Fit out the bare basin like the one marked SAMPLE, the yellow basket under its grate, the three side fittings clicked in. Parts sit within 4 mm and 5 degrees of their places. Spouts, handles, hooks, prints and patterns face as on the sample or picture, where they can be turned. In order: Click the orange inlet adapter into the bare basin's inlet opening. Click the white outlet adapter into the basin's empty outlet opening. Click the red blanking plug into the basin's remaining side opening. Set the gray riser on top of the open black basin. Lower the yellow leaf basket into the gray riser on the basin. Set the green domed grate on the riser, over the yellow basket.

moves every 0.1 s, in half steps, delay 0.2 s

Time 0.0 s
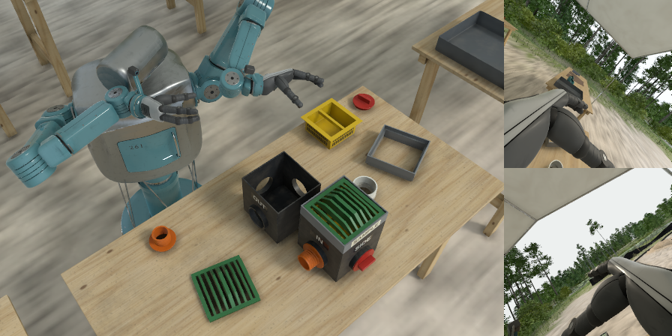C551 R457713476599502515514468407096t515488623i521606624m504606625e353736448 L535730504582515444444496417096t515512623i521394624m504394625e499706574

hold
R499494503e505506497 L499494503
R498478505e516514496 L497478504e491476505
R498460505e519510497 L498460505e486458507
R498448505497500499500e515500503 L500448504e485448506
R500448500e512494505 L500448500e486446503
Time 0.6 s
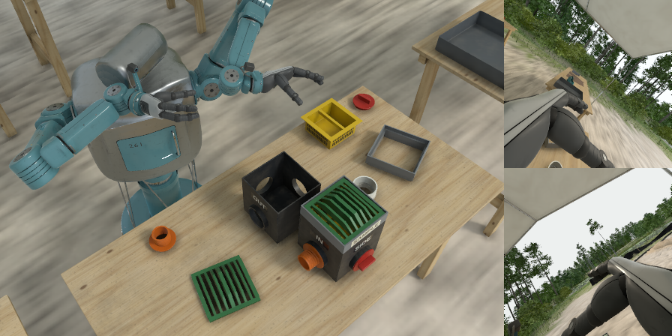C551 R457711477599502515514468406096t515488623i521606624m504606625e354737447 L535728504581515444444496417096t515512623i521394624m504394625e498704575

R503456496500500500500e510494506 L501456497e487448497
R502470495e507498505 L502470495e492450493
R501486493502500499500e505508502 L502486495e496464488
R502500495e504512500
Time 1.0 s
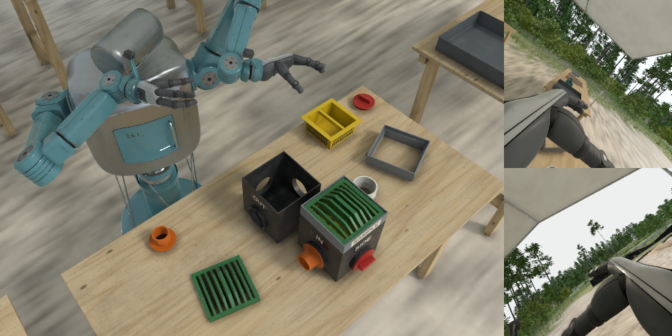C551 R457700477599502515514467407096t515488623i521606624m504606625e357736448 L535717504582515444444496417096t515512623i521394624m504394625e495693576

Re504510498
hold
hold
hold
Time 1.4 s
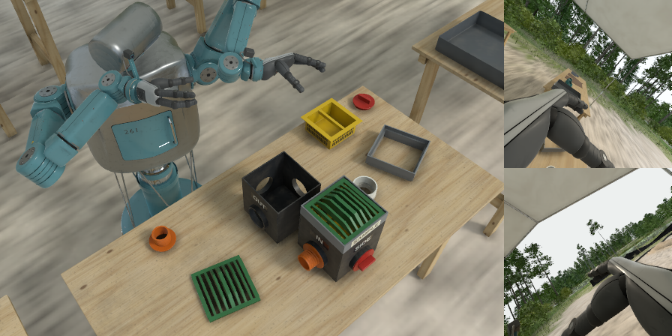C551 R457700476599501515514467407096t515488623i521606624m504606625e358738449 L535716503581516444444496417096t515512623i521394624m504394625e494688574

R501504484503496501500 L503512501498500505500t500496501i500505501m500505500e519514502
R502510461506492499500 L508528503497500513500t500490501i500510501m500511500e540528504
R502522434510486497500 L513546504496500522500t500489501i500512501m500512500e547534508
R498536418512480494500 L517560507493500530500i500505500m500499500
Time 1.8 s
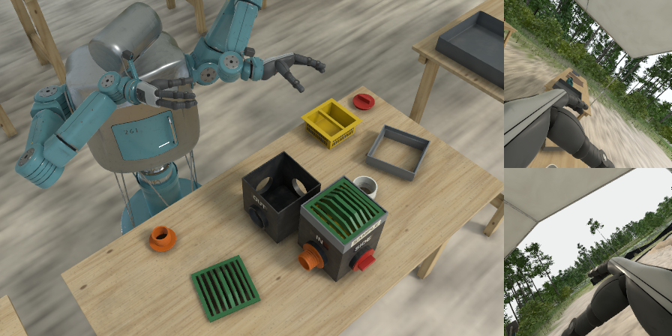C551 R457700474599501517516468407096t515488623i521606624m504606625e357738448 L535718504581517444444494417096t515510624i521398625m504397625e496690574

R491548412516474492500 L516572505493500535500t500488501i500507501m500503500e535532516
R484554421520470490500 L513576504492500538500t500498500i500501500e529530517
R480554438523468488500 L509578504490500539500t500498500i500502500e531534518
R475548456523470488500e456562507 L503576505489500539500t500502499i500498499m500501500
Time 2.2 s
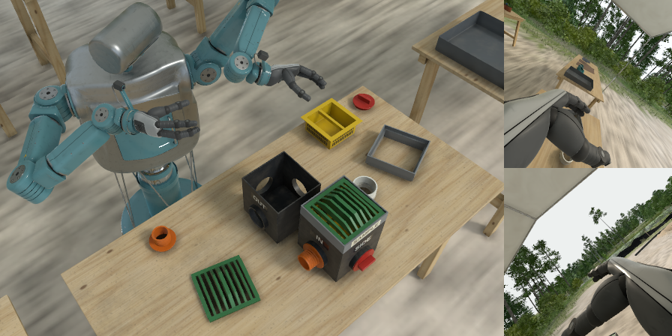C551 R457706460596496529527475407096t515488623i521606624m504606625e347751446 L538729505577530443447480418079t515498625i521407626m504402625e504697577

R474540471525472487500e464552509 L497574504490500539500t500484500i500509501m500505500
R474532480524472485500 L494574501490500539500t499500500i500501500m500502500
R472526485526474485500 L488572499489500539500t500494500i500505500m500504500
R472520490525476483500 L484570499489498539500t500508499i500497499m500501500
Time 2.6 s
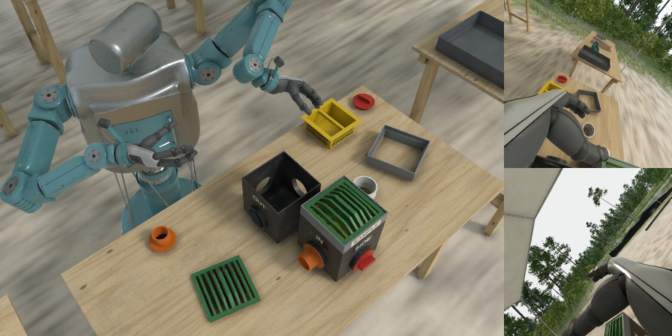C551 R451717450585479549548489413096t515488623i521606624m504606625e337764447 L539748506564547440456458420064t515490625i521413626m504409625e512705580

R473514491527476482500 L479566498488498538500
R472510494527478482500 L474564493488498538500
R472504494528478484500 L471562492488498538500t500502500
R471502492528480481500 L470558493488498538500
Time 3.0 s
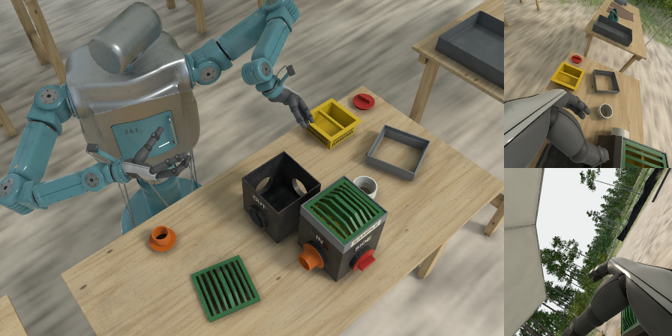C551 R445720448571459557562498421096t515488623i521606624m504606625e331768448 L534763505550558436471441425070t515496624i521411625m504410625e518716583

R472498490528480481500 L467554492488498538500
R472498490528482481500 L462550488488496538500
R471494488528482481500 L460548487488496538500
R472494485530484480500 L458546488488496538500
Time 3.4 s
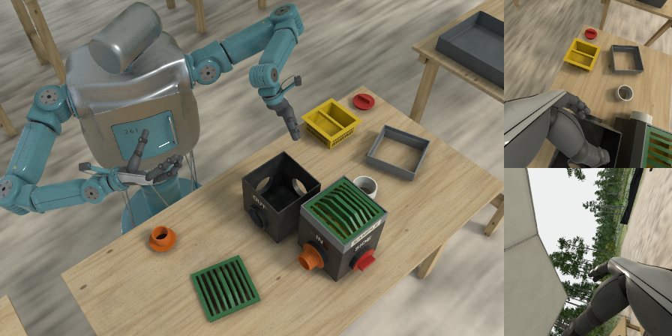C551 R438719446556439556573504432096t515488623i521606624m504606625e327771449 L527775503534563431491429430072t515497624i521410625m504410625e524728585

R473494482530484480500 L457542486487496536500
R473494482530484480500 L454538485487494536500
R473492478532486479500 L452534484488494538500
R475494477532486479500e510538511 L453530483488494538500
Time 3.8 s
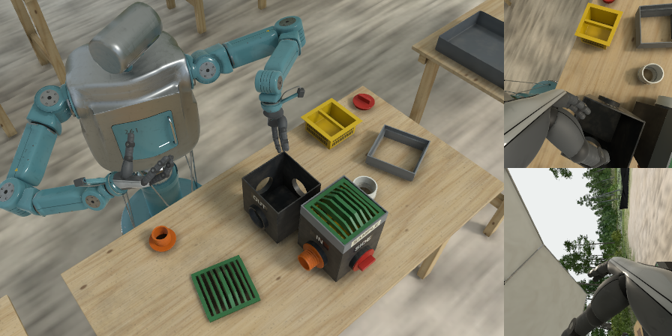C551 R431717443540421546581507442096t515488623i521606624m504606625e327775451 L517785500520564426513423438072t515497624i521410625m504410625e527740586

R476496474530486480500e512542514 L453528483488494538500
R475496472531488482500e512538514 L452524482488494538500
R474496471533488481500e512534514 L452520480488494538500
R477500469532488479500 L452516480490492537500
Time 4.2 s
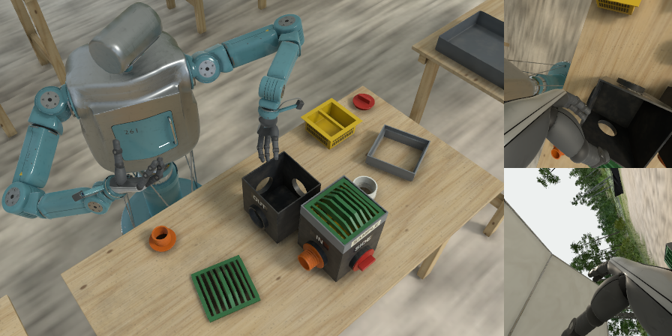C551 R425715437524408530588507452096t515488623i521606624m504606625e328782453 L507791496507560421537425446072t515497624i521410625m504410625e526740587

R479502468532488479500 L452514480490492537500
R481504467533488481500 L452512480490492537500
R481504467533488481500 L453510479490492537500
R483506466533490481500 L453508479490490537500
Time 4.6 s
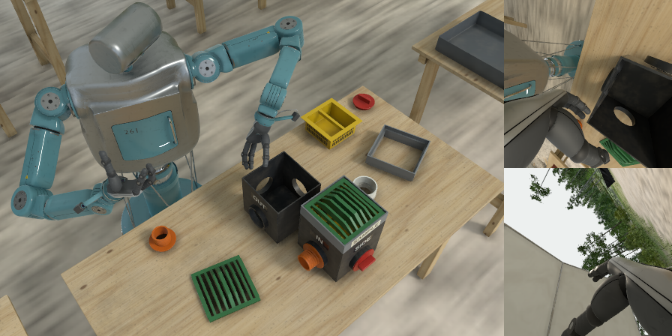C551 R420715429508401508592504462096t515488623i521606624m504606625e331789456 L496794492496554416560434454072t515497624i521410625m504410625e526742587

R483510466533490481500 L455506478490488539500
R484512465533490481500 L457504477490488539500
R486514464533490481500 L459502476491488536500
R488514468532490484500 L461500477492490533500
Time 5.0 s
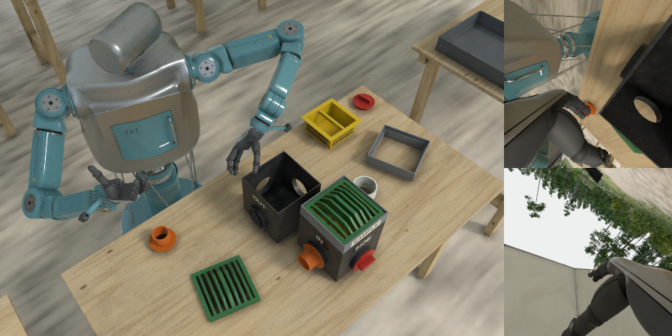C551 R416716422496401487595500469096t515488623i521606624m504606625e335796459 L487795487490547412577447463072t515497624i521410625m504410625e527745586

R493510481521494489500 L475500486496494522500
hold
R499500498
hold
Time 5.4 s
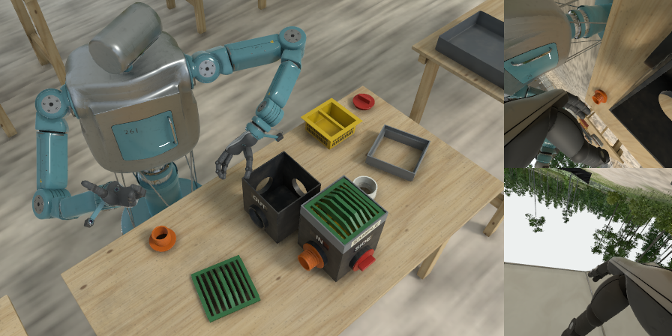C551 R413719415486407466597495475096t515488623i521606624m504606625e339801463 L480795483486540409589465472072t515497624i521410625m504410625e528749584

hold
R496508488514496493500 L486500489498494514500
R494516474526492485500 L469502478497488529500
R493522468533492481500 L462504474496484536500
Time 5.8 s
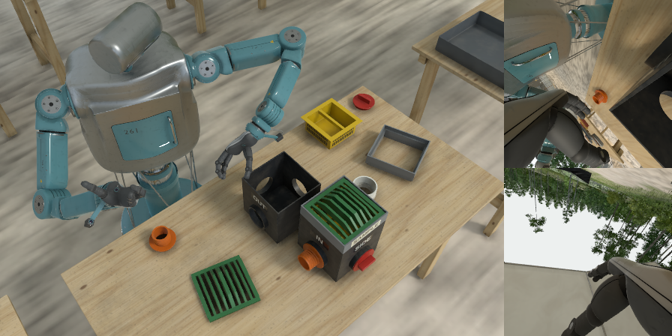C551 R413720415486407465597495475096t515488623i521606624m504606625e339801463 L479795483486539409590466472072t515497624i521410625m504410625e528749584

R493524468534492483500 L462504474496484536500
R493526470536490482500 L464504473499484537500
R496530471535492480500 L464508473500482536500
R497532472533492481500 L464512473502480535500
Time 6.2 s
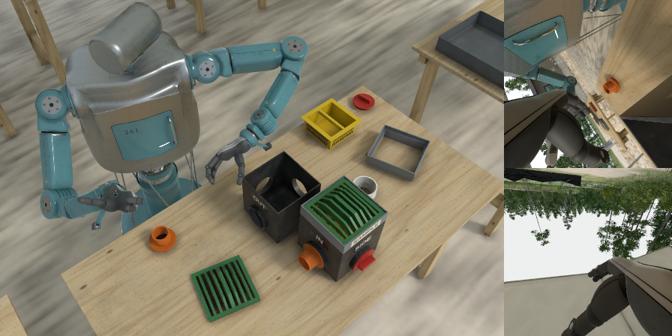C551 R411724408478418446597489478096t515488623i521606624m504606625e343804465 L473796478487534407597486482072t515497624i521410625m504410625e529757581

R498532474534492483500 L461516473504480534500
R499532476536494482500 L457524473507480532500
R501534479536494482500 L452532473511478530500
R502536481533494481500e513500503 L444544475517478525500e496536435
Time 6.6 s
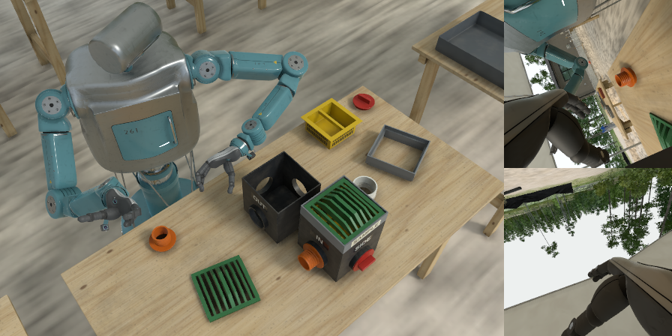C551 R410731402472438427596481480096t515488623i521606624m504606625e347805467 L465798472492533406599512496072t515497624i521410625m504410625e529768576

R500536482533494481500e504494495 L437554478523478519500e491538421
R501536484536496482500e502490490 L425566485529480512500e485540409
R501538488536496482500e506494495 L417570491532484502500e474542396
R503540492535498480500e505492493 L411566496534490492500e465536383
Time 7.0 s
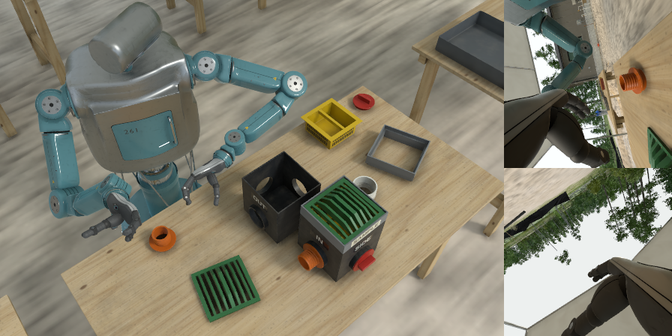C551 R410741396468465412593472478096t515488623i521606624m504606625e349805467 L452809466501545411594531517072t515497624i521410625m504410625e527777562

R501542493535498480500e504492491 L408556500536496482500
R500542496536500482500e501488488 L405536495534498478500
R499542498536500482500e503488492 L405518490533500476500
R498542501534502483500e501486488 L406506483530498480500
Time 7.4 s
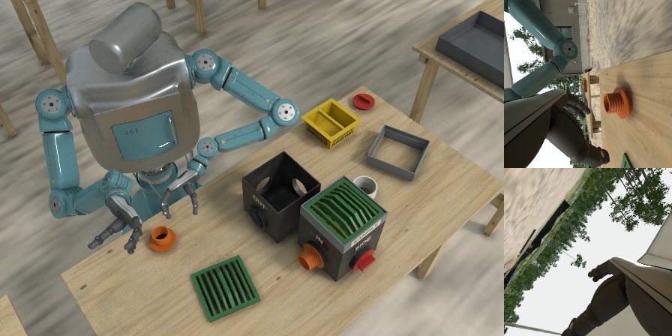C551 R410750394467493406589465471096t515488623i521606624m504606625e350803465 L434823466511564424594518529072t515497624i521410625m504410625e520785538

R499542503534504483500e504488491 L416504476525494487500
R496544505537506484500e503486489 L446516478515494495500
R495544507537506484500e506490495 L478526489506496499500
R492544511535508484500e509496495 L496522497
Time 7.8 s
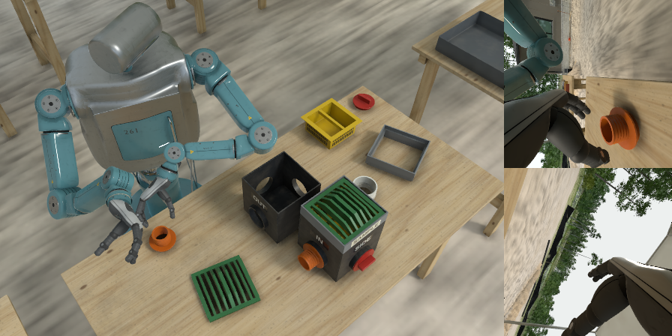C551 R410761395466521408584463460096t515488623i521606624m504606625e350801463 L416825462521576438594501533072t515497624i521410625m504410625e502785512

R491546513536512486500e506492495
R485548514537514488500e503490492
R480546517535516489500e498488492
R477548521534518492500e503496496
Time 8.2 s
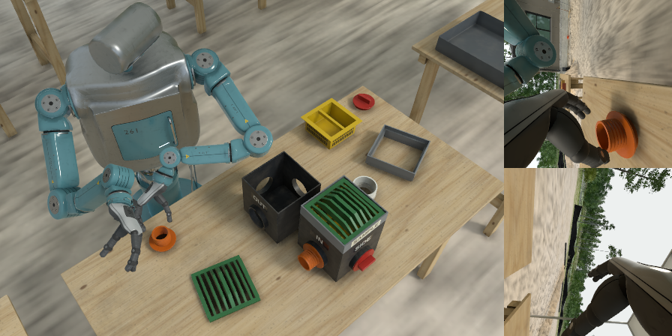C551 R408771397464547420577467445096t515488623i521606624m504606625e352799462 L415829461522577440594500534072t515497624i521410625m504410625e498787510

R473548523533520494500
R468550525533522499500
R464550525532522502500
R462546526531522504500
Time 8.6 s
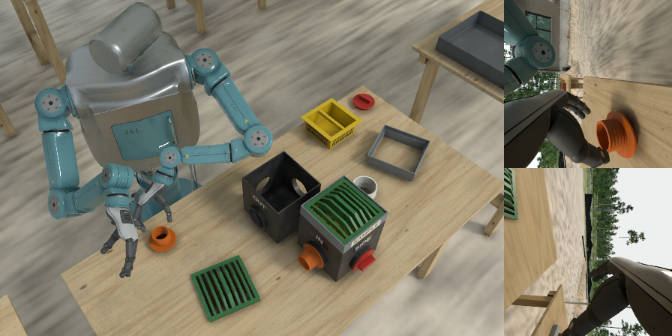C551 R403782403457567439567478429096t515488623i521606624m504606625e352799462 L415829461522577440594500534072t515497624i521410625m504410625e498787510

R464542525528520506500
R471532522519516506500
R480520514511510503500
R490508507505504502500
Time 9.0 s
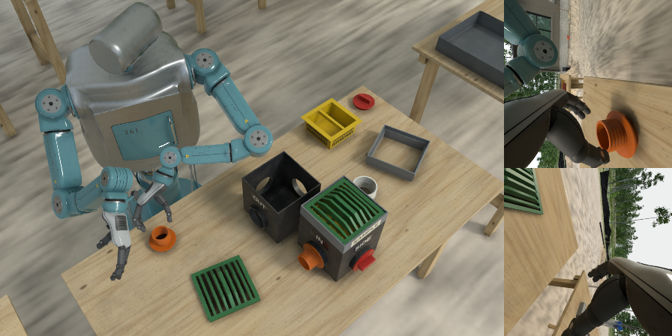C551 R394792409447576461556496417096t515488623i521606624m504606625e354800464 L415829461522577440594500534072t515497624i521410625m504410625e498787510

R496502502503502501500
hold
hold
R502492486500498500500
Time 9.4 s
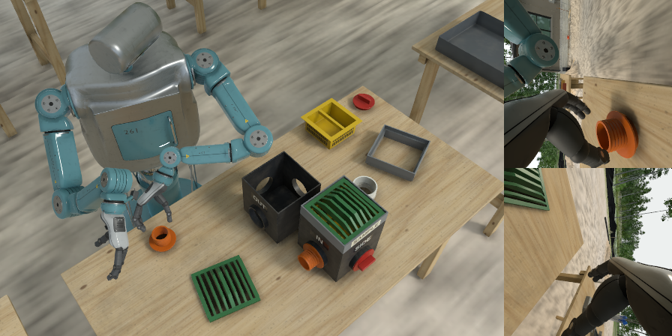C551 R392794411445576466553500415096t515488623i521606624m504606625e354801464 L415829461522577440594500534072t515497624i521410625m504410625e498787510

R503480471
R502460461502498499500
R500446460
R498448470
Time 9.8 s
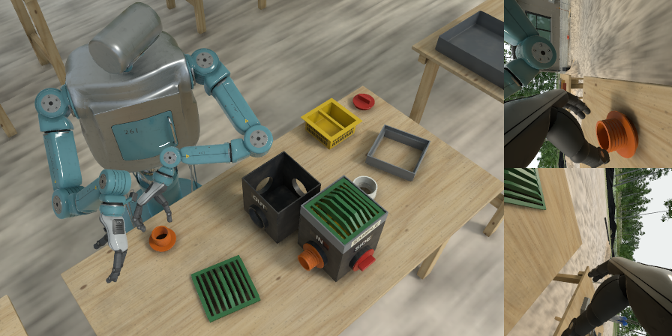C551 R393792408446577466553500415096t515488623i521606624m504606625e354799463 L415829461522577440594500534072t515497624i521410625m504410625e498787510

R496462479498502501500
R497480490
hold
R500500500
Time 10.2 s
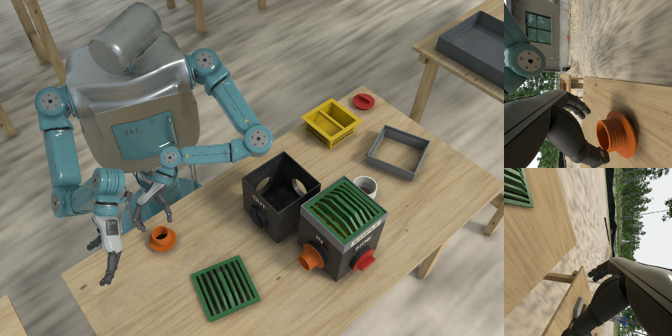C551 R392782401445577466553500415096t515488623i521606624m504606625e357792458 L415829461522577440594500534072t515497624i521410625m504410625e498787510

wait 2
L499498498502496499500
L497494495506490499500
L495490489510482497500
L493488486513476498500
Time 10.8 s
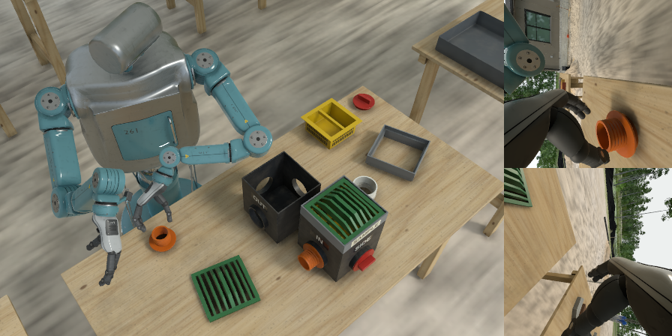C551 R392781401445577466553500415096t515488623i521606624m504606625e357791458 L415828461523577441593499536072t515497624i521410625m504410625e498787509

L490488485514472497500
L491490487516468496500
L490492489513466498500
L491496491509466500500
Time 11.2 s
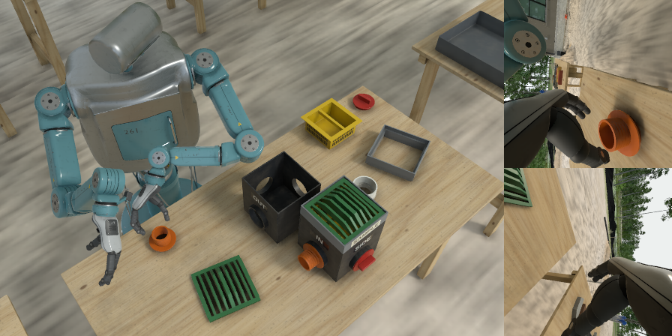C551 R392781401445576466553500415096t515488623i521606624m504606625e357791458 L414826459534582454585494552072t515497624i521410625m504410625e491787504

L492502493504464500500
L493504495500464500500
L494504496496464500500
L495504498492464497500
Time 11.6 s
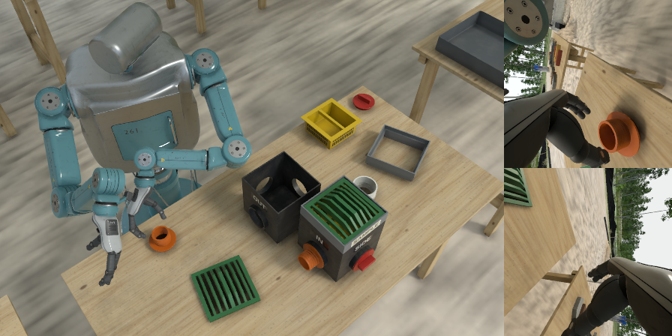C551 R392781401445576466553500415096t515488623i521606624m504606625e357791458 L412826458545584469569490571072t515497624i521410625m504410625e480789500

L495502498491464496500
L495502498491466496500
L497502499489466497500
L497502499488466495500
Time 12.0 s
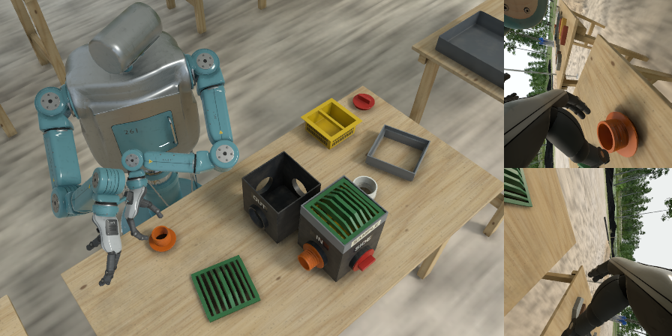C551 R392781401445577466553500415096t515488623i521606624m504606625e357791458 L411826457553582478548493587072t515497624i521410625m504410625e470792499

L497502499490468494500e457500495
L497502499493474495500
L496500497495480496500e475478486
L499502498496486497500e486462478
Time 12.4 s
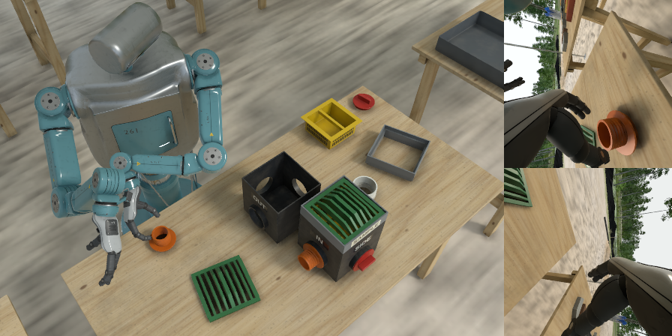C551 R392781401445577466553500415096t515488623i521606624m504606625e357791458 L411827457560578485526498597072t515497624i521410625m504410625e461793498

hold
hold
hold
L504512498
